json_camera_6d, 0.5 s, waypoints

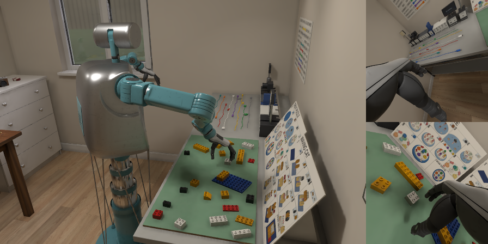R 197 179 1411, 3 92 39, 99 2 -14, 76, tips 15 1 124, 23 93 126, 7 93 126. L -221 -246 1912, 3 92 39, -90 19 -38, 96, tips 15 12 123, 21 -106 124, 4 -106 125. Base. Camera 781, -3 -92 -39
{"right": {"position": [0.197, 0.179, 1.411], "rotation": [0.138, -0.386, 0.912, 0.990, 0.023, -0.140], "gripper": 0.076, "thumb": [0.015, 0.001, 0.124], "index": [0.023, 0.093, 0.126], "middle": [0.007, 0.093, 0.126]}, "left": {"position": [-0.221, -0.246, 1.912], "rotation": [0.426, 0.336, -0.840, -0.904, 0.192, -0.382], "gripper": 0.096, "thumb": [0.015, 0.012, 0.123], "index": [0.021, -0.106, 0.124], "middle": [0.004, -0.106, 0.125]}, "base": [0.000, 0.000, 0.000]}

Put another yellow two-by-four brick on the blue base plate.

{"right": {"position": [0.204, 0.130, 1.518], "rotation": [-0.418, -0.341, 0.842, 0.908, -0.186, 0.375], "gripper": 0.078, "thumb": [0.015, 0.000, 0.124], "index": [0.024, 0.093, 0.126], "middle": [0.007, 0.093, 0.126]}, "left": {"position": [-0.221, -0.246, 1.912], "rotation": [0.426, 0.335, -0.840, -0.904, 0.193, -0.381], "gripper": 0.096, "thumb": [0.015, 0.012, 0.123], "index": [0.021, -0.106, 0.124], "middle": [0.004, -0.106, 0.125]}, "base": [0.000, 0.000, 0.000]}
